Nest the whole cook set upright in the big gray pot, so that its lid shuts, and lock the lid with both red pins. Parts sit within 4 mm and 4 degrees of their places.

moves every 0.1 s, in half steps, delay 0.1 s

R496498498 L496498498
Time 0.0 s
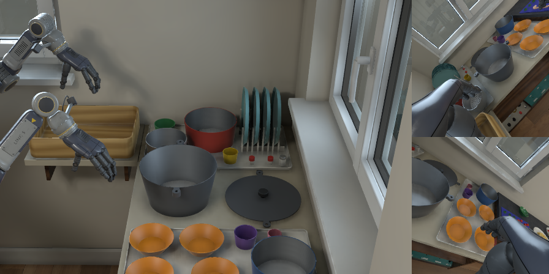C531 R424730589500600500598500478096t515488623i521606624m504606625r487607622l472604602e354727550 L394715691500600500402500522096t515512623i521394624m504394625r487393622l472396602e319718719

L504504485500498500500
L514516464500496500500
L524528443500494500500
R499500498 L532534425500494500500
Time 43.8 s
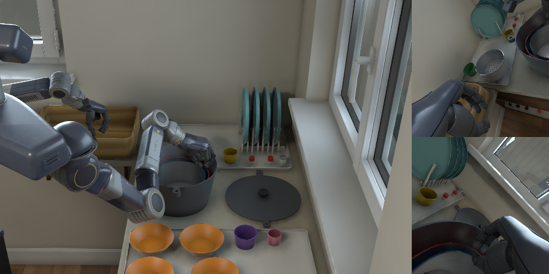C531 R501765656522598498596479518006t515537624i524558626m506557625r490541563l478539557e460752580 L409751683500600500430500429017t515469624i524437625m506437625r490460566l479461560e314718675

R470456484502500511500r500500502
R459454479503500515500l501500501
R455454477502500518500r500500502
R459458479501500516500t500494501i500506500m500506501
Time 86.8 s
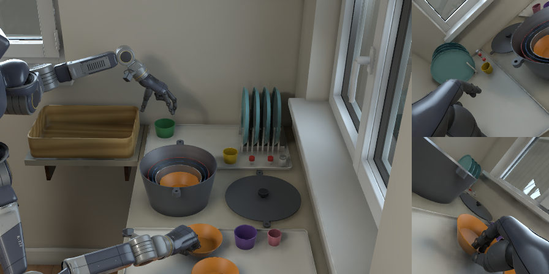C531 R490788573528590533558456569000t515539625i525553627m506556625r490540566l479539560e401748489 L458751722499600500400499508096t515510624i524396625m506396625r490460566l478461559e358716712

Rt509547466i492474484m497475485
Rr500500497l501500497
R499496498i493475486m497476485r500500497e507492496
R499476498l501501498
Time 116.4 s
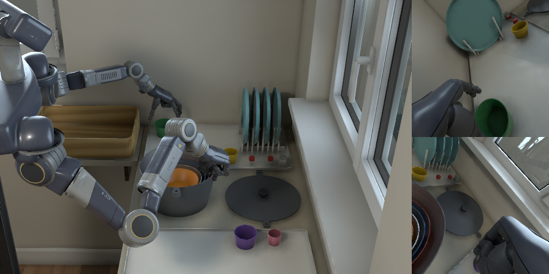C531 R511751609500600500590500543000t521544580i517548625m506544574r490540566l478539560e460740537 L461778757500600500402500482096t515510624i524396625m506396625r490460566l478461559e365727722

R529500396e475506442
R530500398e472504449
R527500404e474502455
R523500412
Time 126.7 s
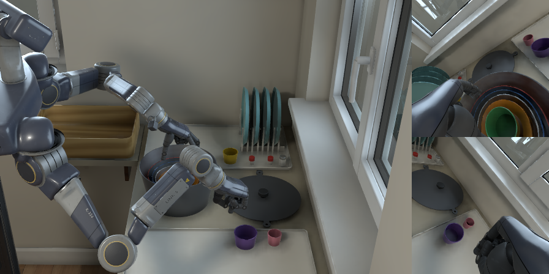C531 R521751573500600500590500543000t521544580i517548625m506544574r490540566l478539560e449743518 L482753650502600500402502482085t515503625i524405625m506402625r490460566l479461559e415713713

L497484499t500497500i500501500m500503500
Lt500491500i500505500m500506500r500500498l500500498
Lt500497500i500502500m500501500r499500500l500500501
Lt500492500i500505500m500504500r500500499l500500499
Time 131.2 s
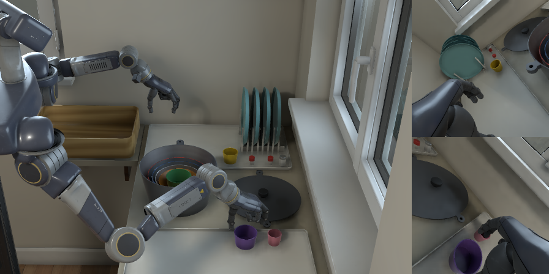C531 R535777591503600501594497534080t515499624i524594626m506595625r490540566l479539560e451748531 L462751723500600500400500491068t515495625i524412625m506412625r490460566l479461560e360715726

hold
L499498496
hold
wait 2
R499512498
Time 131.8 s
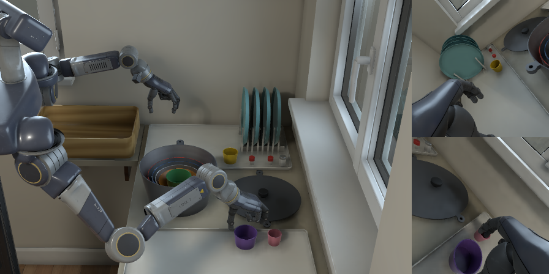C531 R535777591503600501594497534082t515498624i524595625m506595625r490540566l479539560e451748531 L463751722500600500400500491068t515495625i524412625m506412625r490460566l479461560e360715726

R499524498
R496528498
R497524499t500506500i500496500m500496500
R499522498t500507500i500495500m500495500
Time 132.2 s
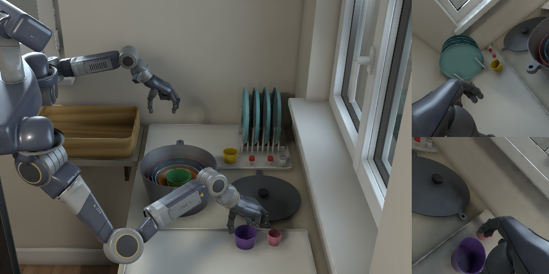C531 R534782591503600501594497534082t515498624i524595625m506595625r490540566l479539560e450750532 L463751722500600500400500491068t515495625i524412625m506412625r490460566l479461560e360715726

R499522498t500507500i500495500m500495500
Rt500506500i500495500m500495500
Rt500506500i500495500m500495500
R499498498t500501500i500499500m500495500
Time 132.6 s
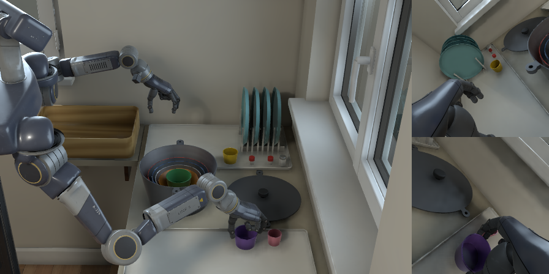C531 R535786591503600501594497534068t515506624i524589625m506589625r490540566l479539560e449751532 L463751722500600500400500491068t515495625i524412625m506412625r490460566l479461560e360715726

Rt500504500i500499500m500499500
Rt500509500i500497500m500498499r500500498l500500498
Rt500512500i500496500m500497499r500500497l501500497
Rt500510500m500496500r500500497
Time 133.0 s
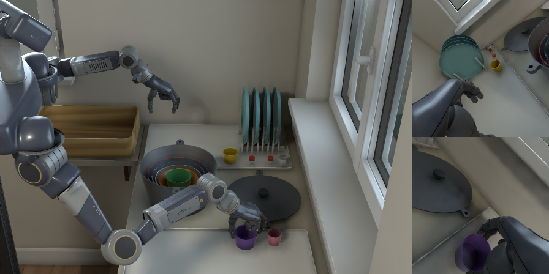C531 R535786591503600501594497534066t515507624i524588625m506588625r490540566l479539559e449751532 L463751722500600500400500491068t515495625i524412625m506412625r490460566l479461560e360715726

Rt501510500i499494500m500495500r500500497l501501497
R497494499m500494500r500500497
R497474499r500500497l500500498
R496450501r500500497l500500498
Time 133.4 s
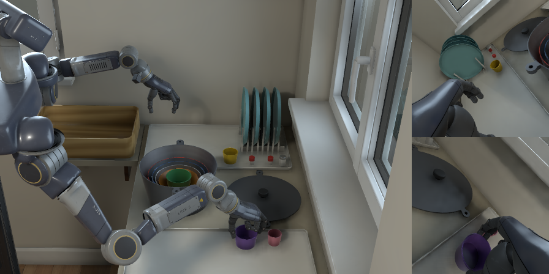C531 R534786591503600501594497534065t515508624i524588625m506588625r490540561l479540555e449751532 L463751722500600500400500491068t515495625i524412625m506412625r490460566l479461560e360715726

R486428512e521476495
R474416525m500495500r500501497l500501498e526472499
R466408532e529470507
R463406537e532468515
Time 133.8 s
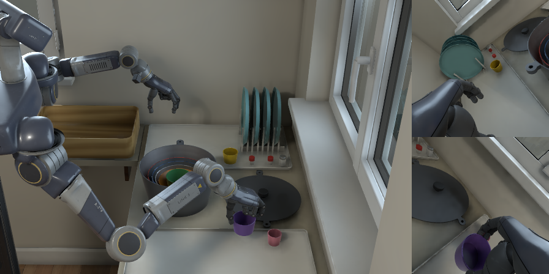C531 R531769595503600501594496534065t515507624i524588625m506588625r490540558l478540553e454745532 L463751722500600500400500491068t515495625i524412625m506412625r490460566l479461560e360715726

R457408544t500510500r500501499l500501499e535464520
R452416550500500500500
R444430557
R436444565r499501499
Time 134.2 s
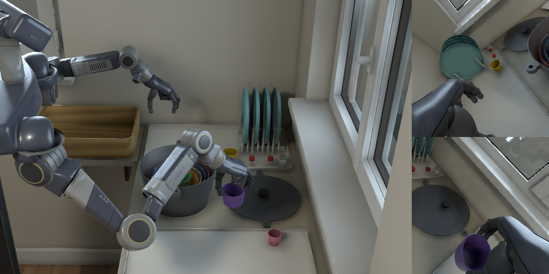C531 R523752604504600501594496534065t515507624i524588625m506588625r490541557l478541552e460740535 L463751722500600500400500491068t515495625i524412625m506412625r490460566l479461560e360715726

R430464572
R428480575e516484552
R425492578e513488554
R425498578e507492560
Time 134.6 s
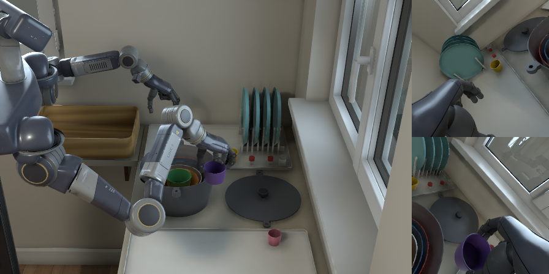C531 R506743622504600501594496534065t515507624i524588625m506588625r490542556l478542551e465735549 L463751722500600500400500491068t515495625i524412625m506412625r490460566l479461560e360715726

R425504578e501496565
R425510575e496496565
R429516570e494500562
R438518562e490500557
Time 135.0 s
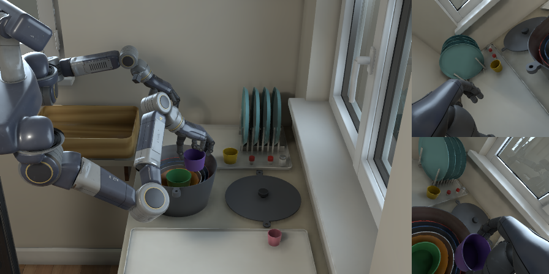C531 R490745639504600501594496534065t515507624i524588625m506588625r490542556l478542551e464734563 L463751722500600500400500491068t515495625i524412625m506412625r490460566l479461560e360715726

R452514550e490500546
R463512535e491500533
R480508516
R494500502502500499500
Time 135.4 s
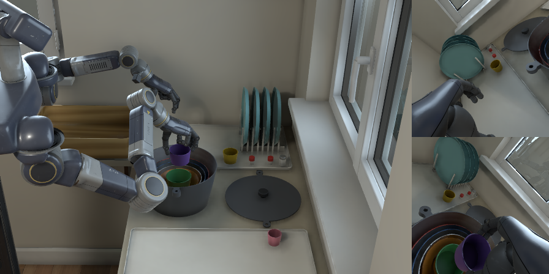C531 R480748649503600501594496534065t515507624i524588625m506588625r490542556l478542551e462734570 L463751722500600500400500491068t515495625i524412625m506412625r490460566l479461560e360715726

R501498497
hold
R498502497
R496518498496500501500
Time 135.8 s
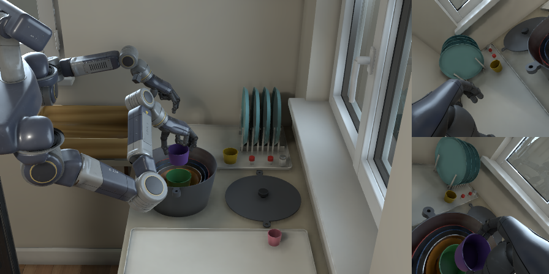C531 R480748650504600501594496534065t515507624i524588625m506588625r490542556l478542551e462735570 L463751722500600500400500491068t515495625i524412625m506412625r490460566l479461560e360715726

R497538499494500502500
R497554499
R498560497
R499552496500500500500
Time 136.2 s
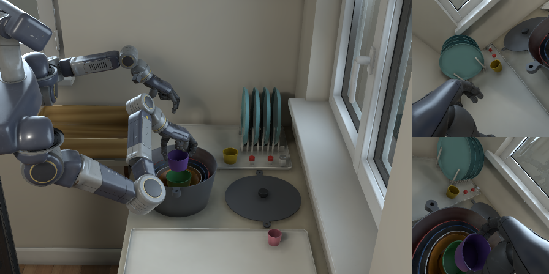C531 R480758650503600498594498534065t515507624i524588625m506588625r490542556l478542551e459740569 L463751722500600500400500491068t515495625i524412625m506412625r490460566l479461560e360715726

R499540496
R499534498e496510491
R499532498
R499530498
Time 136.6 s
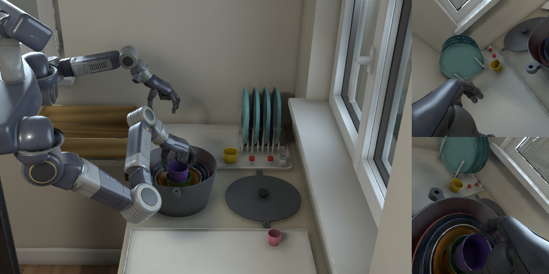C531 R480766650503600498594498534065t515507624i524588625m506588625r490542556l478542551e458742567 L463751722500600500400500491068t515495625i524412625m506412625r490460566l479461560e360715726

R498526497
R498516497
hold
hold
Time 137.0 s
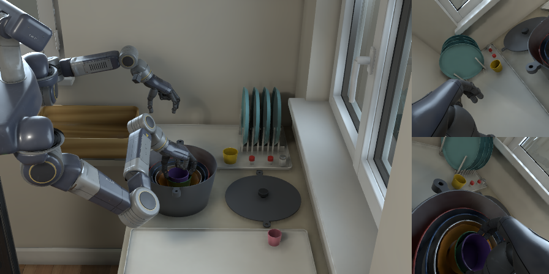C531 R480772650503600498594498534065t515507624i524588625m506588625r490542556l478542551e457745566 L463751722500600500400500491068t515495625i524412625m506412625r490460566l479461560e360715726

hold
hold
hold
R501496497
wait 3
Rt500505500i500497500m500498500
Rt500499500i500499500m500499500
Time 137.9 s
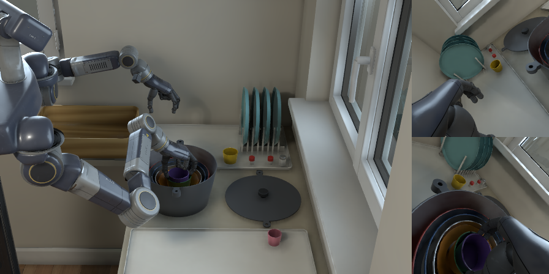C531 R480772650503600498594498534065t515507624i524588625m506588626r490542556l478542551e457745566 L463751722500600500400500491068t515495625i524412625m506412625r490460566l479461560e360715726

Rt500499500i500502500m500502500
Rt500498500i500503500m500503500
Rt500497500i500504500m500504500
Rt500493500i500507500m500507500r500499502l500500502
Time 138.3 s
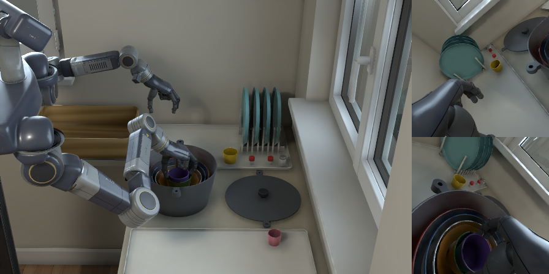C531 R480772650503600498594498534069t515505624i524590625m506590626r490542556l478542551e457745566 L463751722500600500400500491068t515495625i524412625m506412625r490460566l479461560e360715726

Ri500505500m500505500r501497503l500499504
Ri500502500r500499506l500499503
Rr500500504l501498505
Rr500499503
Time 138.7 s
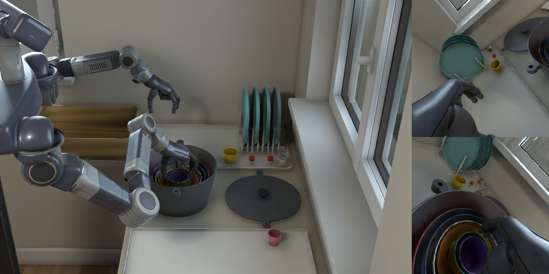C531 R480772650503600498594498534082t515499624i524596625m506596626r490540560l478541555e457745566 L463751722500600500400500491068t515495625i524412625m506412625r490460566l479461560e360715726

R498490497r500500502
R498476497r500500502l500500502
R499460498r500500502
R499448498r500500502
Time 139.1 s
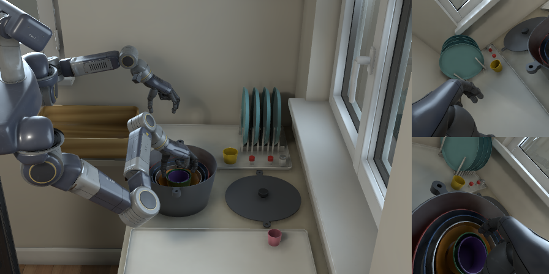C531 R480769649503600498594498534082t515498624i524595625m506596626r490540564l478539558e457744566 L463751722500600500400500491068t515495625i524412625m506412625r490460566l479461560e360715726

R499440498
R498434497l501500500e520464518
R498438497t500509500i500491500m500492500
R499450498t500513500i500487500m500488500r500500501
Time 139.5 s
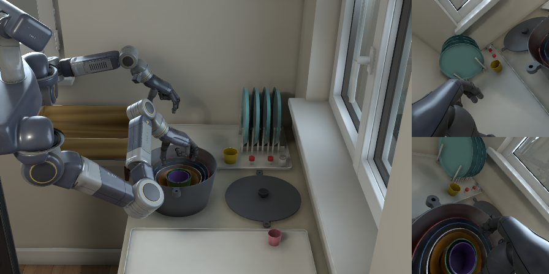C531 R480755650503600499594498534082t515498624i524595625m506595626r490540565l479539559e461736570 L463751722500600500400500491068t515495625i524412625m506412625r490460566l479461560e360715726

R499468498t500512500i500488500m500488500
Rt500503500i500499500m500499499
Rt500507500i500497500m500497499r500501498l500500498
R498500497t500501500i500499500m500499500r500501500l500499500
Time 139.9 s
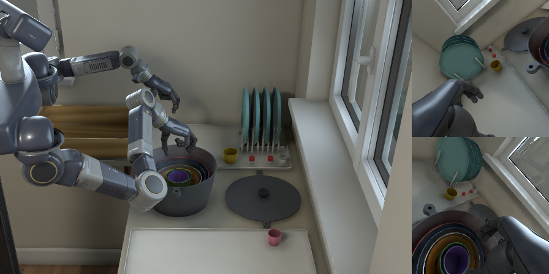C531 R480750650503600498594498534059t515510624i524584625m506585625r490540566l479539559e462734571 L463751722500600500400500491068t515495625i524412625m506412625r490460566l479461560e360715726

Rt500504500i500496500m500496500r500500499l500500499
R504498485t500499500i500499500r500500501l500500501 L513504494
R517500464m500499500 L537514490499502498500
R530500441500498500500i500501500 L563526482499504498500e561504504
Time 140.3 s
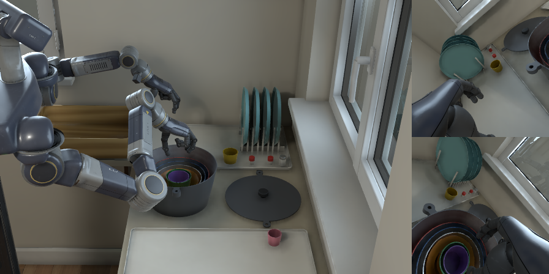C531 R481750648503600498594498534053t515513624i524581625m506581625r490540565l479539559e462735568 L465752722500600500400500491068t515495625i524412625m506412625r490460566l479461560e364716726

R541500421501496502500 L584534477502504499500e579504502
R546502411 L594538475503504498500e591510496
R546502408501498502500 L597540475501504497500e591514489
R545500409500496500500 L595538476501504497500e593512483
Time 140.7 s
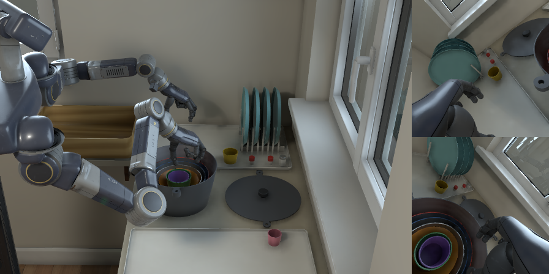C531 R490750631502600499593498536054t515512624i524581625m506581625r490540566l478539559e462740552 L484760717501600500400501494068t515495625i524412625m506412625r490460566l479461560e382717725

R545498409500496500500 L595538476501504497500e594512475
R545500409 L597540475501504497500e596512466
R546500408499498503500 L598540477502504496500e596510459
R546502408499496503500 L594538478e593510452
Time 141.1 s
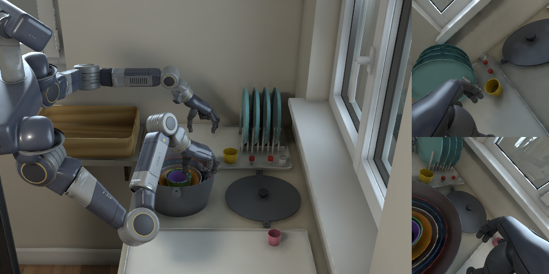C531 R501750611502600499592499538054t515512624i524581625m506581625r490540566l478539559e457743536 L505769713501600500400501498068t515495625i524412625m506412625r490460566l479461560e403719719

R548500410 L587534479501502497500e588508445
R546500408500498500500 L574530481501502497500e576506444
R546500408500496500500 L556522486501502497500e560504450
R543500413 L533514492501502497500e541502465
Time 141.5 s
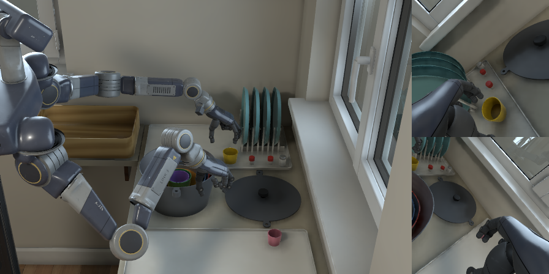C531 R512751591501600499591500540054t515512624i524581625m506581625r490540566l478539559e452744525 L523777708502600500400502500068t515495625i524412625m506412625r490460566l479461560e419720707

R538500421501498502500 L512504497
R533500434501498502500
R525498452e495490479
R516498470
